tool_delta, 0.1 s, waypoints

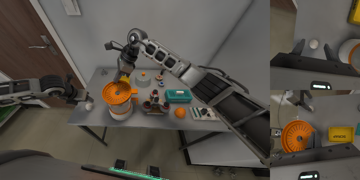R -93 305 333, -50 86 -10, -18 1 98, 1. L -282 423 291, 2 94 35, 100 0 -6, 65. Base. Head 9 49. Camera 1315, 0 75 66, 100 0 0

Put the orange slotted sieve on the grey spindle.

R486504520504505506499 L501500499500500500500 B500500500 E502499
